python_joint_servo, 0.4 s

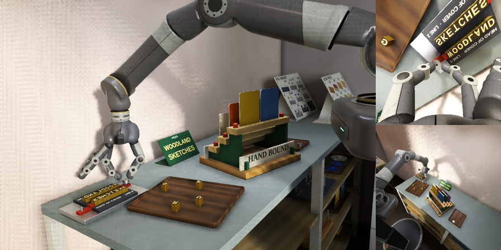R joints 9 65 -2 61 -13 62 -52, 766 -118 940, 3 1 -100, 92 39 3, 13, tips 0 -19 176, 30 125 157, 0 17 178, -30 124 157. Torso joints 901. Base. Camera 293 763 1297, 27 -94 -21, -96 -26 -5
arm.servo_j([0.154, 1.133, -0.034, 1.062, -0.235, 1.081, -0.899])
arm.gripper.move(0.013)
arm.move_thumb(0.000, -0.019, 0.176)
arm.move_index(0.030, 0.125, 0.157)
arm.move_middle(0.000, 0.017, 0.178)
arm.move_ring(-0.030, 0.124, 0.157)
torso.move(0.901)
base.move(0.000, 0.000, 0.000)

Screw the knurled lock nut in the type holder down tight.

arm.servo_j([0.244, 1.148, 0.141, 1.042, -0.439, 1.122, -1.682])
arm.move_thumb(0.000, -0.020, 0.176)
arm.move_index(0.030, 0.124, 0.157)
arm.move_middle(0.000, 0.018, 0.178)
